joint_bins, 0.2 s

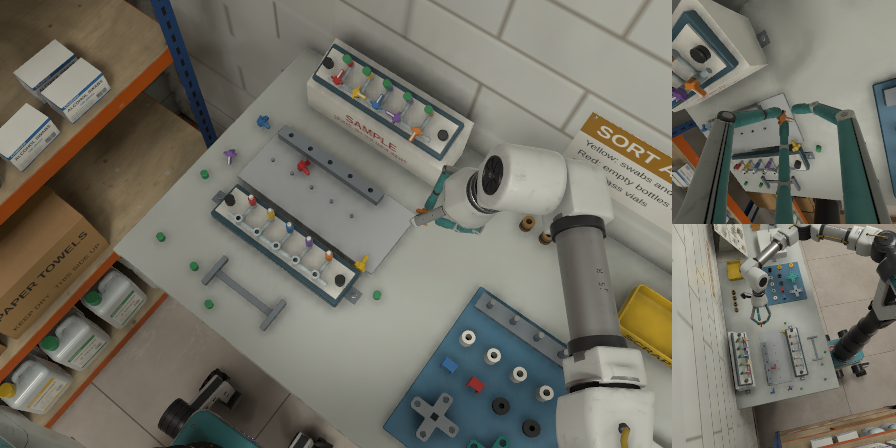R joints 73 48 -79 81 -88 72 -2, 609 -169 95, 10 32 -94, -85 -47 -25, 17, tips 0 -11 200, 18 10 199, -12 7 200. Torso joints 490. Base. Camera 191 -249 1006, 32 20 -92, 54 -84 0

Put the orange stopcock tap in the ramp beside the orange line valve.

134 123 123 141 125 143 195 4 128 128 128 128 128 128 128 128 128 128 128 128 128
